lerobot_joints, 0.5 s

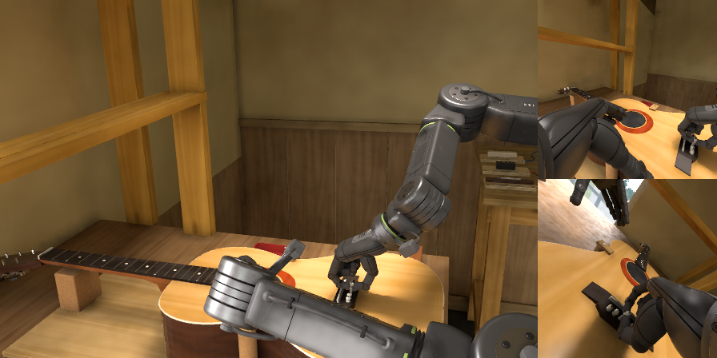R joints 99 -1 -110 92 -126 72 -80, 520 119 1003, 9 1 -100, 99 8 9, 0, tips 14 30 90, 18 44 90, 6 38 54, -8 36 48, -18 34 44. L joints 58 47 -39 61 116 -76 -16, 597 270 1075, -25 -68 -68, -87 48 -16, 81, tips 13 10 103, 18 -89 104, 3 -90 105, -11 -90 102, -24 -88 86. Torso joints 768. Base. Camera 318 904 1479, 38 -87 -32, -92 -39 -4
{"right_j1.pos": 99.1, "right_j2.pos": -0.6, "right_j3.pos": -109.7, "right_j4.pos": 92.0, "right_j5.pos": -125.9, "right_j6.pos": 72.1, "right_j7.pos": -79.7, "right_grip.pos": 0, "right_thumb_x.pos": 14.2, "right_thumb_y.pos": 29.9, "right_thumb_z.pos": 90.2, "right_index_x.pos": 18.0, "right_index_y.pos": 43.6, "right_index_z.pos": 90.1, "right_middle_x.pos": 5.7, "right_middle_y.pos": 37.5, "right_middle_z.pos": 54.4, "right_ring_x.pos": -8.2, "right_ring_y.pos": 35.9, "right_ring_z.pos": 48.3, "right_little_x.pos": -18.0, "right_little_y.pos": 34.4, "right_little_z.pos": 43.7, "left_j1.pos": 58.3, "left_j2.pos": 47.2, "left_j3.pos": -38.5, "left_j4.pos": 61.4, "left_j5.pos": 116.3, "left_j6.pos": -76.2, "left_j7.pos": -16.2, "left_grip.pos": 100, "left_thumb_x.pos": 12.7, "left_thumb_y.pos": 10.3, "left_thumb_z.pos": 103.3, "left_index_x.pos": 17.7, "left_index_y.pos": -89.0, "left_index_z.pos": 104.3, "left_middle_x.pos": 3.3, "left_middle_y.pos": -89.5, "left_middle_z.pos": 105.3, "left_ring_x.pos": -10.6, "left_ring_y.pos": -90.1, "left_ring_z.pos": 102.1, "left_little_x.pos": -23.6, "left_little_y.pos": -87.9, "left_little_z.pos": 85.7, "t1.pos": 768.2, "forward.pos": 0.0, "left.pos": 0.0, "turn_left.pos": 0.0}

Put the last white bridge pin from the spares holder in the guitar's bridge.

{"right_j1.pos": 98.5, "right_j2.pos": -0.8, "right_j3.pos": -110.2, "right_j4.pos": 91.6, "right_j5.pos": -126.4, "right_j6.pos": 71.7, "right_j7.pos": -79.4, "right_grip.pos": 0, "right_thumb_x.pos": 15.1, "right_thumb_y.pos": 36.2, "right_thumb_z.pos": 88.4, "right_index_x.pos": 17.6, "right_index_y.pos": 38.4, "right_index_z.pos": 86.7, "right_middle_x.pos": 5.7, "right_middle_y.pos": 37.5, "right_middle_z.pos": 54.0, "right_ring_x.pos": -8.2, "right_ring_y.pos": 36.2, "right_ring_z.pos": 47.9, "right_little_x.pos": -18.0, "right_little_y.pos": 35.4, "right_little_z.pos": 42.7, "left_j1.pos": 58.4, "left_j2.pos": 47.1, "left_j3.pos": -38.6, "left_j4.pos": 61.3, "left_j5.pos": 116.3, "left_j6.pos": -76.3, "left_j7.pos": -16.2, "left_grip.pos": 100, "left_thumb_x.pos": 12.6, "left_thumb_y.pos": 10.3, "left_thumb_z.pos": 103.3, "left_index_x.pos": 17.8, "left_index_y.pos": -89.0, "left_index_z.pos": 104.3, "left_middle_x.pos": 3.3, "left_middle_y.pos": -89.5, "left_middle_z.pos": 105.3, "left_ring_x.pos": -10.6, "left_ring_y.pos": -90.1, "left_ring_z.pos": 102.1, "left_little_x.pos": -23.7, "left_little_y.pos": -87.9, "left_little_z.pos": 85.8, "t1.pos": 768.1, "forward.pos": -0.1, "left.pos": 0.0, "turn_left.pos": 0.0}
